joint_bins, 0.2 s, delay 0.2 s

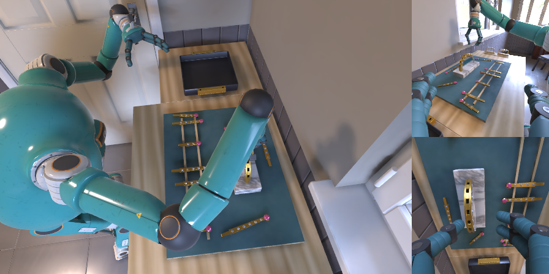R joints 101 80 -45 86 104 -106 -125, 536 -322 208, 6 19 -98, -94 33 1, 46, tips 0 -32 145, 12 31 146, -12 31 146. L joints 51 43 25 121 -67 87 -115, 421 162 250, 13 -97 -22, -99 -12 -4, 126, tips 0 75 145, 12 -74 147, -12 -74 147. Torso joints 397. Base. Camera 264 -666 853, 24 53 -81, 90 -44 -2

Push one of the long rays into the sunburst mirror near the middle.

124 126 127 127 125 133 126 94 128 128 128 128 128 128 128 128 128 128 128 128 128 128 128 128 255 128 128 128 128 128 128 128 128 128 128 128 128 128
